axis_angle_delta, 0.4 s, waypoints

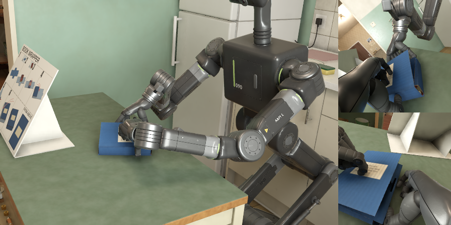R 529 -105 10, 17 30 -94, 88 -48 0, 34, tips 17 13 109, 15 81 110, 7 44 75, -10 40 66, -21 39 59. L 576 -4 32, -12 -51 -85, 19 83 -52, 33, tips 15 -14 109, 15 -82 111, 7 -43 75, -10 -40 66, -21 -39 60. Base. Camera 1144 1033 589, -52 -78 -35, -84 54 5

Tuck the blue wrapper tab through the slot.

right position: 0.0 0.1 0.0; rotation: -0.20 0.44 -0.88 0.1; gripper: 3.5; thumb: 0.1 0.0 0.0; index: 0.0 -0.1 0.0; middle: 0.0 0.0 0.0; ring: 0.0 0.0 0.0; little: 0.0 0.0 0.0
left position: -0.1 -0.2 -0.3; rotation: 0.97 -0.23 -0.03 2.6; gripper: 3.3; thumb: 0.1 0.0 0.0; index: 0.0 0.2 -0.1; middle: 0.0 0.0 0.0; ring: 0.0 0.0 0.0; little: 0.0 0.0 -0.1
base: 0.0 0.0 0.0
